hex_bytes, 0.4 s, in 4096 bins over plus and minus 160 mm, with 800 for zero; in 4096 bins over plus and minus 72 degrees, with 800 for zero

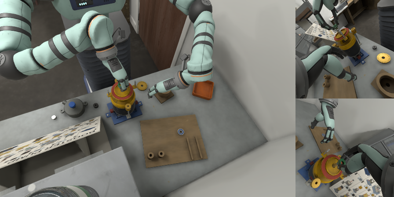R -54 520 319, 0 100 0, 53 0 -85, 16, tips 13 26 104, 19 54 105, 5 55 105. L 95 589 330, -7 98 18, 93 0 37, 64, tips 13 -1 105, 20 -77 105, 5 -78 105. Base. Camera 760, 7 89 45, 100 -8 0

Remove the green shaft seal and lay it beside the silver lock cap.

7DA7F47BE800800800FCC7ED7BA83D80E82A81A7FC81F8138008008008008008004D68017B780080184D801800857800800800800
